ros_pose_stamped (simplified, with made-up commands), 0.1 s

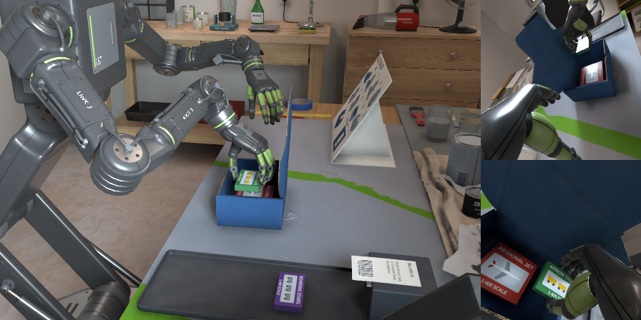R 455 -73 835, -1 -1 -100, 100 -2 -1, 49, tips 15 14 124, 21 78 125, 4 78 125, -13 78 121, -28 74 110. L 447 249 875, 9 -15 -99, -48 86 -17, 96, tips 15 12 123, 21 -106 124, 4 -107 125, -13 -107 121, -28 -104 102. Base. Camera 567 -1153 1324, -12 92 -38, 99 13 0
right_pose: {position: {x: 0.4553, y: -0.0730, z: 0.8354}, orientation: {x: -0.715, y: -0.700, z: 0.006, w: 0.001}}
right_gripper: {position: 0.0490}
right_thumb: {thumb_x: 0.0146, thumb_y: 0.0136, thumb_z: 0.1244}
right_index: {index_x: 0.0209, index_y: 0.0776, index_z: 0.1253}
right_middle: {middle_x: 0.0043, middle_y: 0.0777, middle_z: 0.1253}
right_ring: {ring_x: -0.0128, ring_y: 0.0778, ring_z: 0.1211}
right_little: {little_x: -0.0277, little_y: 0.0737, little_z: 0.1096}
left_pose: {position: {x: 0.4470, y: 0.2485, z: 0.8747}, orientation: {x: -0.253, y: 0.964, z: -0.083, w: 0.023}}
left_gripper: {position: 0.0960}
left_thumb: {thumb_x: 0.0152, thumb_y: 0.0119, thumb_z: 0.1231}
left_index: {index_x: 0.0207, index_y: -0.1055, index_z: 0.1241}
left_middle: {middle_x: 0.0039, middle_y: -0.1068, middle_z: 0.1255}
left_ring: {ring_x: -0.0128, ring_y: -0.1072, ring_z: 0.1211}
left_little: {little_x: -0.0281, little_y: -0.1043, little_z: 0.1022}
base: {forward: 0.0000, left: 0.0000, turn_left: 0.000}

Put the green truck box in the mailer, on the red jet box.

right_pose: {position: {x: 0.4566, y: -0.0192, z: 0.8350}, orientation: {x: -0.713, y: -0.701, z: 0.005, w: 0.000}}
right_gripper: {position: 0.0342}
right_thumb: {thumb_x: 0.0152, thumb_y: 0.0346, thumb_z: 0.1210}
right_index: {index_x: 0.0206, index_y: 0.0656, index_z: 0.1235}
right_middle: {middle_x: 0.0039, middle_y: 0.0707, middle_z: 0.1238}
right_ring: {ring_x: -0.0126, ring_y: 0.0758, ring_z: 0.1215}
right_little: {little_x: -0.0276, little_y: 0.0735, little_z: 0.1096}
left_pose: {position: {x: 0.4469, y: 0.2489, z: 0.8746}, orientation: {x: -0.253, y: 0.964, z: -0.083, w: 0.023}}
left_thumb: {thumb_x: 0.0151, thumb_y: 0.0119, thumb_z: 0.1231}
left_index: {index_x: 0.0206, index_y: -0.1055, index_z: 0.1241}
left_middle: {middle_x: 0.0038, middle_y: -0.1066, middle_z: 0.1255}
left_ring: {ring_x: -0.0129, ring_y: -0.1070, ring_z: 0.1212}
left_little: {little_x: -0.0278, little_y: -0.1052, little_z: 0.1018}
base: {forward: -0.0001, left: 0.0000, turn_left: 0.000}
